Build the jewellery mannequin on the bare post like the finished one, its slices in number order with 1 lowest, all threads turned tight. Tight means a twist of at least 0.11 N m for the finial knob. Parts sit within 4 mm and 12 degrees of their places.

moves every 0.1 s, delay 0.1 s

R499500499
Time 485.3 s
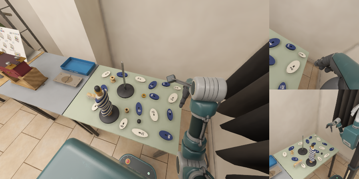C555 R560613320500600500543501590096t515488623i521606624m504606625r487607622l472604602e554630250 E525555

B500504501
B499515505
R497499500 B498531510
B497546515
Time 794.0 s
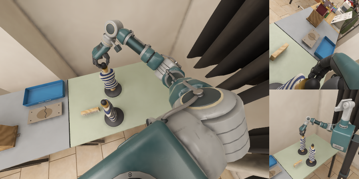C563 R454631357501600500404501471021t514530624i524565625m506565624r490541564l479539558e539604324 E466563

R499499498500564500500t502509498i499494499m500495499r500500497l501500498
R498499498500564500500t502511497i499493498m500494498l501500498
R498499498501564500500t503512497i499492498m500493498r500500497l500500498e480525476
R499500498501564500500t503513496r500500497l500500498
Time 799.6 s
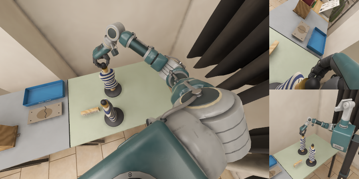C563 R454631357501600500400501492019t513531623i524565625m506565624r490540563l479539557e544604324 E466563

R498499498500562500500t504515495m499492497l500500498
R498500498500563500500t504513496i499492497m499493497r500500497l500500498e483524478
R499500498500564500500t504511497i499494498m499496498l500500498
R499499498501563500500t504509498i499496499m500497499r500501497l500501498
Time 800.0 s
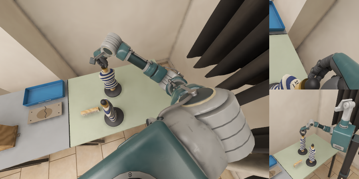C563 R454631357500600499429501571019t513530624i524565625m506564624r490540560l479540554e544613316 E466563

R499499498501553500500i499495499l500501498
R499499498501539500500t503507498i499495499m500498499
R499499499500512499500t501503499i500498499m500499499r500499500l500499500
R499499499500486499500t499500500i500501500m499500500r500499501l500499501
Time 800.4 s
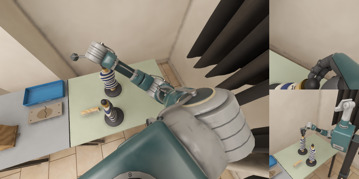C563 R455631357499600500487500599020t514530624i524565625m506564624r490541557l478541552e530619309 E466563

R500499499501461499500t500499500m500501500
R500499498501446500500t500499500i500502500m500502500r500500501
R500499498500438500500t500498500i500503500m500503500
R499499499500437500500m500502500
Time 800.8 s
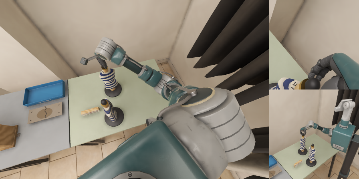C563 R454631357501600500435500576024t514527624i524567625m506566624r490540559l478540553e539617312 E466563

R499499500500438501500i500501500m500502500
R499499500500439501500t501498500r500500502l501500502
R500498499500438501500i500501500r500500504l500500502
R500498499500438501500t501501500i500499500m501500501r500500507l501499506
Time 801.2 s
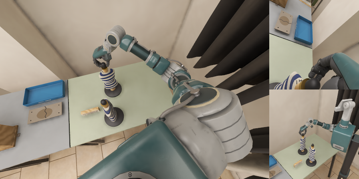C563 R454631357501600501400501500028t514526624i524569625m505568624r490540560l478540554e547606321 E466563

R499498498500446501500t501504500i500496500m501497501
R499499498500459500500
R500499498500475500500t501500500i499500500m500499500
R500499498t500506499i499499500m500498499r500500499
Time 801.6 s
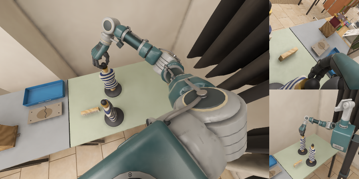C563 R454631357500600500422500437023t515527624i524565625m506566625r490540566l479539559e537598329 E466563

Rt500513497i499496499m500496498r500500497l500500498
Rt501518495i499492498m500493497
Rt501514496i499495498m500495498r500500497l501500497
R499499498500510500500t501514496i499493498m499493498r500500497
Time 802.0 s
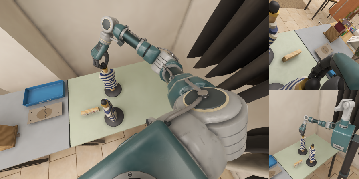C563 R454631357500600500425500434020t516530624i523565625m507565624r490540563l479539558e534597329 E466563

R499499498500523500500t501515496r500500497l501501497
R499499498500540500500t501517495m499492498r500500497
R499500498500553500500t501516495r500500497l500500498e531519482
R500500499500559500500t501515496i499495499m500494498l500500498
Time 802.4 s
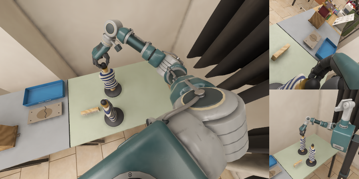C563 R454631357500600500406500467020t516530624i523564625m506564625r491540560l479540554e541600327 E466563

R499500499500560500500t500512497i500496499m500495498r500501497l500500498e517520479
R499500498500561500500t500511497
R499500498500562501500t500509497i500496499m500496498l500501499
R499500499500563500500t501509498i499497500r499501499l500501499
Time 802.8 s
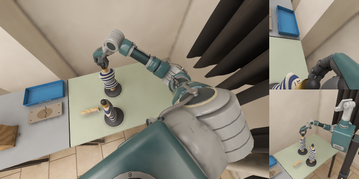C563 R454631357500600500419500558020t515530624i524564625m506565625r491541557l479540552e546611317 E466563

R499500499500563500500t501508498m500496499
R500500499500554500500t501510498i499497499r499501499l500501499
R500500499500542500500t501509498
R500500499500517499500t501504499i500499499m500498499
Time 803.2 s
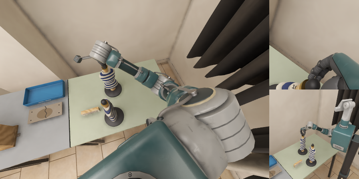C563 R454631357499600500474499597020t514529624i523564625m506565625r490542556l478541551e535617312 E466563

R501500499500490498500t501500500i500500501m500500499l500499501
R501500499500465498500t501499500i500501501m500501500r500500501
R501500499500448499500t500498500i500502500m500502500
R501500499500439500500i500503499m500503500
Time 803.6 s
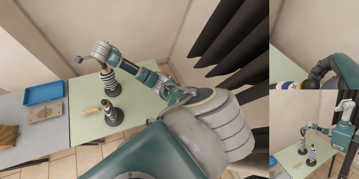C563 R454631357500600500455500589023t516527624i523565626m506566625r490542557l478541552e536617312 E466563

R501500499500436500500t499498500i500503500m500503500
R500499499500437500500i500503500
R499498499500438500500i500501500e501477521
R499498499500438501500t500499500i500501500r500498503l501500502
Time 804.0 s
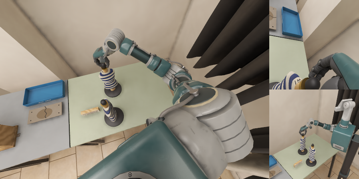C563 R454631357501600501403501523029t515525624i523569625m506569625r490542557l478541552e548607320 E466563

R499499498500437501500t500501500m500501501r500499507l501499506
R499499498500444501500t500504500i500496500m500496501r500499509l501499507
R499498498500456500500i500495500r500500506
R500499498500480500500t500502500i500499500m500499500
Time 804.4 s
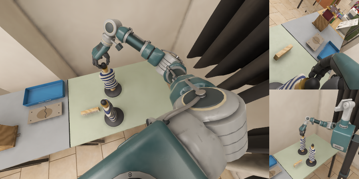C563 R454631357500600501416500445026t515527624i523567625m506567626r490540565l479539558e540599328 E466563

R501499498500508500500t500507498i500498499m500498498r500500499
R501500498500533500500t501512497i499495499m500496498r500500497l500500497
R501500498499551500500t501516495i499493498m500493497
R500499498499560500500t503517495i499492498m500493498r500500497l501500497
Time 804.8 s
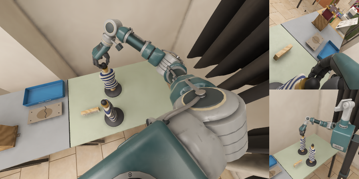C563 R455631357500600501405501470020t514531624i523566625m506565624r490540563l479539557e544601326 E466563

R499499497500562501500t503515496r500500497l501501498e522519480
R498499497500561501500i499491498l501501498
R498499497500561501500t503513496i499492498r500500497l500500498
R498499498500562500500t503511497i499493498m500495498l500500498
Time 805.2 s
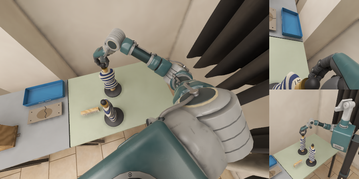C563 R454631357500600499415500552019t514531624i524566625m506564624r490540560l479540555e548609319 E466563

R498499498500563500500t503509498i499495499m500496499r500501497l500500498
R498499498500558500500t503508498m500497499l500501498
R499499498501547500500i499496499r500501498l500501498
R499499499501526499500t502505499i500498499m500498499l500500499
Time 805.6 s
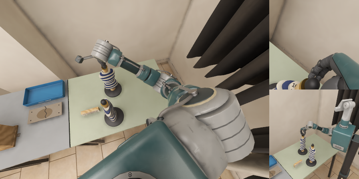C563 R454631357499600499470501595020t514530624i523565625m506564625r490541558l478541552e537615314 E466563

R499499499501499499500t500501500i500499500m500499500r500499501l500499501
R499499499500473500500t500499500i500501500m500501500
R500500499500453500500t500499500i500502500m500502500
R500500499501441500500t500499500i500503500m500503500
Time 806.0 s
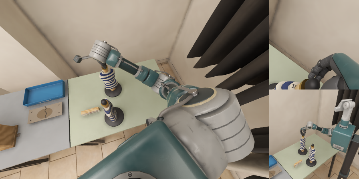C563 R454631357500600499460501592023t513528624i523566625m506565625r490540558l478540553e536616313 E466563

R500499499501437500500t500498500i500503500m500503500
R500498499500437501500t500497500
R499498500500439501500i500501500e506477520
R499498500500440501500t501498500r500500503l501499502
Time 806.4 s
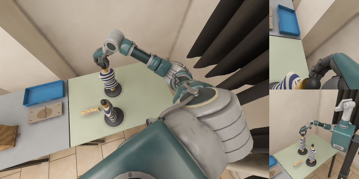C563 R454631357501600500402501518029t513526624i524570625m506569625r490540558l478540553e549604323 E466563

R499498499500440501500m500501500r500500504l501498503
R499498499500442501500t502504500i500496500m500497501r500500507l501499506
R499499498500452501500i500495500m500496500l500500505
R499499498501469500500i500495500m500496500
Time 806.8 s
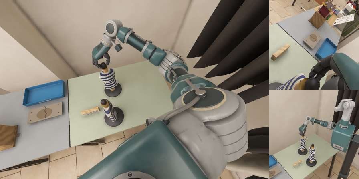C563 R454631357500600500414500450026t515527624i524568625m506568625r490540564l479538558e542599328 E466563

R501499498501497500500t500504499i500498499m500499499l500501501
R501499498500523500500t500511497i499496498m500497498r500501498l500501498
R502500498499544500500t500516495i499494498m500495498r500500497l501500497
R500499498499555500500t502515496i499493498m500494498l501500497e531517482
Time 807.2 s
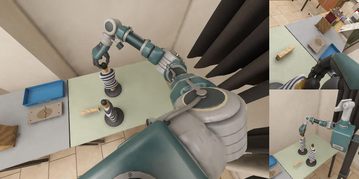C563 R455631357500600500411500454021t514530624i524566625m506565624r490540565l479539558e540598329 E466563

R499499497500559500500t504516495i499491497m500492497r500500497l501501497e520526475
R499499497500560500500i499490497r500500497l501500498e507529474
R498499498500562500500m499491497r500500497l500500498
R498499498500563500500r500500497l500500498
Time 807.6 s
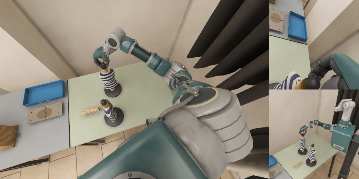C563 R454631357501600499410501544019t514531624i524566625m506565624r491540561l479540555e548609318 E466563

R498499498501564500500i498491498m500493498l500500498
R498499498501562500500r500501497l500501498
R499499498501552500500t503515496m500495498l500501498
R499499498500537500500t502511497i499494498m500496498
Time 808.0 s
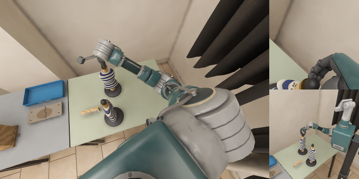C563 R454631357499600500471500596019t514530624i524565625m506564624r491541558l479540552e534617312 E466563

R499499499500509499500t501504499i500498499m500499499r500500501l500500501
R499499499500483499500t501500500i500501500m500501500
R500499499501459499500t501499500i500502500m500501500r500499501
R499499499501444500500t500499500i500502500m500502500l500499500
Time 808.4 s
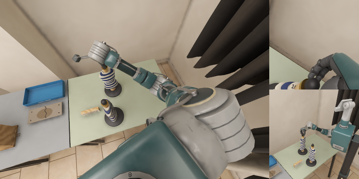C563 R455631357500600500467500595022t514529624i524566625m506565624r491541558l478540553e533618311 E466563

R499499499501438500500t500498500i500503500m500503500
R500499499500437500500i500502500
R500499499500438500500i500501500
R500499500500439501500t500498500r500500502l501500502e497477521
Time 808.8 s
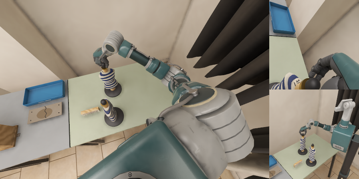C563 R454631357501600500404501527027t515527624i524569625m506568624r491540558l478540553e548607321 E466563

R499499499500438501500m500501501r500500503
R499499498500438501500t500502500m500500501r499501507l500500507
R499498498500447501500t500504501i499497501m500497501
R500498498500460500500t500504500
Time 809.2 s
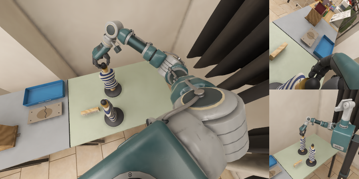C563 R454631357500600500415500448026t515527624i524569625m506568625r490540565l478539559e539599328 E466563

R500499498501477500500i500496500
R500499498t500504499i500499499m500499499l501500500
Rt500509498i500498499m500497499r500500498l501500498
Rt501512497i499497499m500496498r500500497
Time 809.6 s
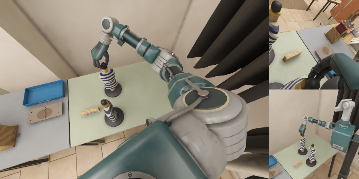C563 R455631357499600501427500431023t515528625i524566625m506566625r490541566l479539560e535597330 E466563

R499499498500502500500t501514496i499495499m500494498l501500497
R499499498500511500500r500500497
R499499498500524500500i499495499m500493498r500500497l501500498
R500499498500541500500m500494498l500500498
